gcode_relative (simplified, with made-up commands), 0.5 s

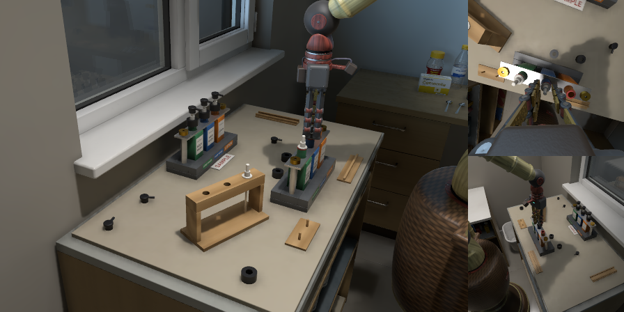R 416 211 181, -3 -1 -100, 67 -74 -1, 26. Base. Camera -242 1075 655, 66 -59 -47, -66 -75 3

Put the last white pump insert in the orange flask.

G91 G1 X-0.5 Y9.8 Z47.7 A-0.1 B0.1 C0.0 S36.1
